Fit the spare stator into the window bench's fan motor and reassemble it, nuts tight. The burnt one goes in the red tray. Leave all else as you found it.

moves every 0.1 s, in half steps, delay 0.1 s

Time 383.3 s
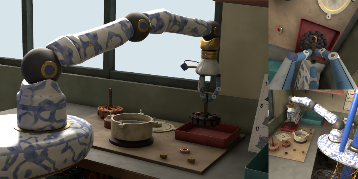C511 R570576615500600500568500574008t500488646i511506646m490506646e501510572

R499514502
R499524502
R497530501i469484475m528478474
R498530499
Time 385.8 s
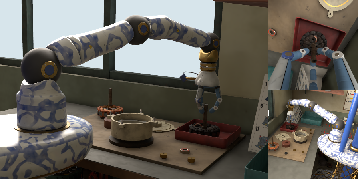C511 R570585616500600500570500571033t500476646i521512646m478512646e501512573

R498454499
R494452503
R479462513m501500500
R462476527
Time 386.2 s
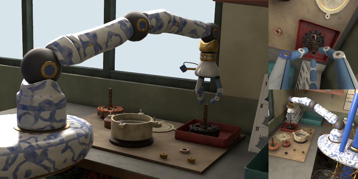C511 R568576617500600500570500571035t500475646i521513647m478513646e500508573

R443482542
R429486550
R419488556
R415490558
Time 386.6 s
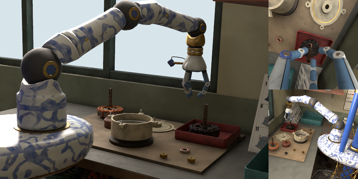C511 R554573627500600500570500571034t500475646i521513647m478513646e490499577

R414492560499498502500e447474530
R414494560
R412494561
R413494559500498500500
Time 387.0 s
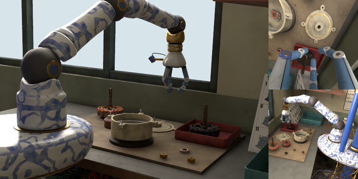C511 R536572639500600500570500572034t500475646i521513647m478513646e480494583

R412494561
R413498562
R414498560
R414498560
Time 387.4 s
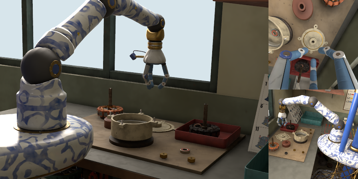C511 R518571653500600499569500572034t500475646i521513647m478513646e470493589

R414498560502498501500
R413500559
R413500559
R415502558
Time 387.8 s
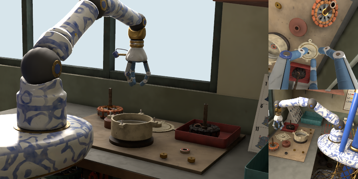C511 R499571665500600500568500573034t500475646i521513647m478513646e462496594

R414504560
R418506557
R427508549
R442510539
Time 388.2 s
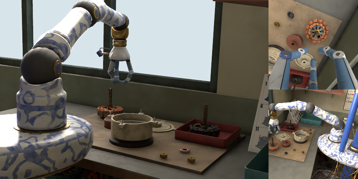C511 R482573677500600500568500573034t500475646i521513647m478513646e456504601

R459512528
R474514518
R488508509
hold
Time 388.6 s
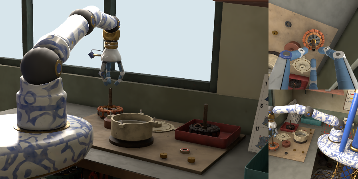C511 R476575682500600500568500573034t500475646i521513647m478513646e453510604

R500500500
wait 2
R500508500
R502518501
R502530501
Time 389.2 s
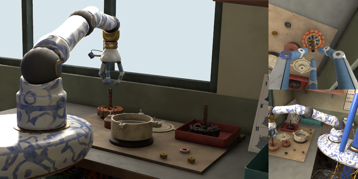C511 R476576682500600500568500573034t500475646i521513647m478513646e453510604

R500536500
R500536500
R500534500
R500526500
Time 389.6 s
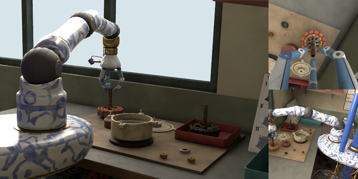C511 R476584682500600500568500573034t500475646i521513647m478513646e453512605

R499518497
R500510500
hold
R500500500
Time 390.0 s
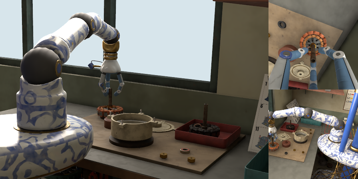C511 R476587682500600500568500573034t500475646i521513647m478513646e453513605

hold
Rt500502500i497498499m502499500
R500500500500498500500t500504500i495497499m504498500
Ri495497500
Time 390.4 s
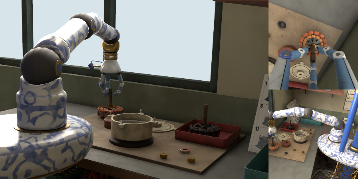C511 R476587682500600500568500573032t500476646i520512647m479512646e453513605

Rt500504500m504498500
R501498498t500504500i496498500m504497500
Rt500504500i496497500
Rt500504500i496497500m504497500
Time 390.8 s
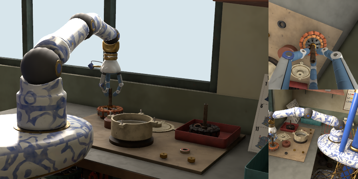C511 R476587682500600500568500574021t500481646i515509647m484510646e453512605

R500500500t500504500i496497500m504498500
Rt500504500i495497500m504498500
Rt500504500i495497500m504498500
Rt500504498i494497496m506497497
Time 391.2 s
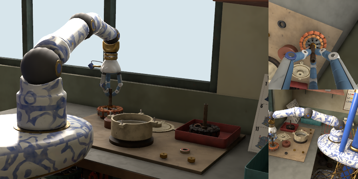C511 R476587682500600500568500574012t500486647i511506648m487508647e453512605

Rt500513493i482490487m518489488
R500498500t500522486i472484476m528484477
R500488500t500524485i470483474m530482475
R501476498t500523485i470484475
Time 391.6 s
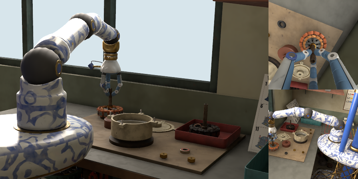C511 R476587682500600500568500574008t500487645i510505646m489507646e453513605

R503462490
R506456481i471484476
R510448465
R515450449
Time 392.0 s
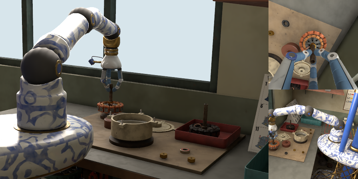C511 R477580678500600500568500574008t500488645i509505646m489507646e453504601

R522452432
R526454420
R527454414
R526456412
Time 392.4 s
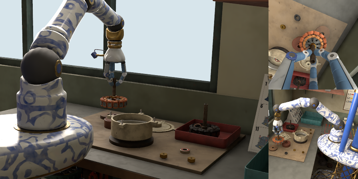C511 R482571662500600501568499574008t500488645i509505646m489507646e453485590

R527460410
R527464410
R528468408
R528470408
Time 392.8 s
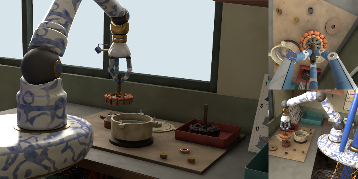C511 R488565643500600501568499574008t500488645i509505646m489507646e453472576

R529472406e491460442
R529476406i471485476e491464442
R529480406
R529484406
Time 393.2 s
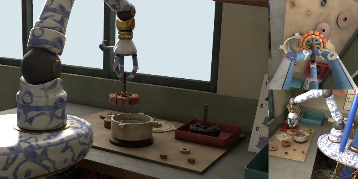C511 R494561624500600501568499573008t500488645i509505646m489507646e452464562

R528488413
R526492420
R521498434
R516504447
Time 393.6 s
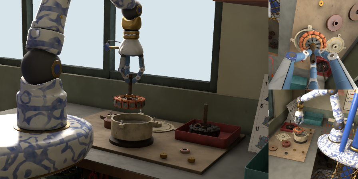C511 R499560607500600501568499573008t500488645i509505646m489507646e451460552

R511508463
R508508477
R504504489i471486476m529481475
hold
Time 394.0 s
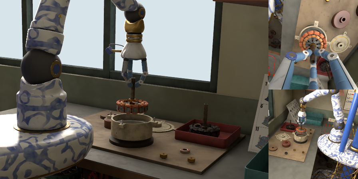C511 R500563601500600501568500573008t500488645i509505646m489507646e451459551

hold
hold
R500504500
R500516500
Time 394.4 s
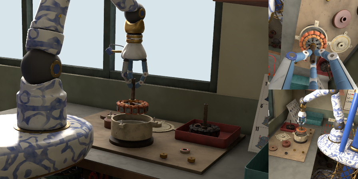C511 R500563601500600500568500573008t500488645i509505646m488507646e451459551

R500528500
R500536500
R498542499
R498542499
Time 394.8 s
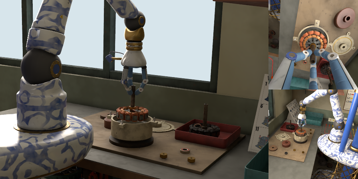C511 R500572601500600500568500573008t500488645i509505646m488507646e454461555

R500538500
R500532500
R500524500
R498514499
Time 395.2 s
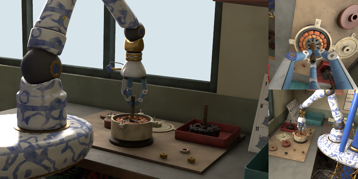C511 R500580601500600500568500573008t500488645i509505646m488507646e456464559

R498506499
hold
hold
R497504501
R496508500
